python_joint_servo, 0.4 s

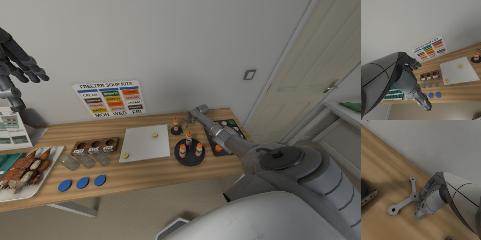R joints 33 31 -15 48 36 -41 13, 744 -489 3, 2 10 -99, 98 -20 0, 11, tips 16 31 122, 18 70 123, 7 47 80, -11 43 71. L joints 112 67 -61 114 -87 97 -107, 473 118 636, 0 0 -100, -100 0 0, 104, tips 9 10 133, 25 -112 135, 6 -113 135, -11 -113 131. Torso joints 921. Base. Head -29 44. Camera 128 -41 763, 62 -35 -70, -49 -87 0
right.servo_j([0.573, 0.547, -0.266, 0.837, 0.630, -0.715, 0.218])
right.gripper.move(0.011)
right.move_thumb(0.016, 0.031, 0.122)
right.move_index(0.018, 0.070, 0.123)
right.move_middle(0.007, 0.047, 0.080)
right.move_ring(-0.011, 0.043, 0.071)
left.servo_j([1.956, 1.166, -1.062, 1.985, -1.512, 1.698, -1.867])
left.gripper.move(0.104)
left.move_thumb(0.009, 0.010, 0.133)
left.move_index(0.025, -0.112, 0.135)
left.move_middle(0.006, -0.113, 0.135)
left.move_ring(-0.011, -0.113, 0.131)
torso.move(0.921)
base.move(0.000, 0.000, 0.000)
head.move(-0.511, 0.776)

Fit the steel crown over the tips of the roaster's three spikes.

right.servo_j([0.575, 0.545, -0.267, 0.828, 0.632, -0.710, 0.216])
right.gripper.move(0.006)
right.move_thumb(0.017, 0.036, 0.122)
right.move_index(0.018, 0.066, 0.123)
left.servo_j([1.955, 1.165, -1.063, 1.983, -1.512, 1.698, -1.868])
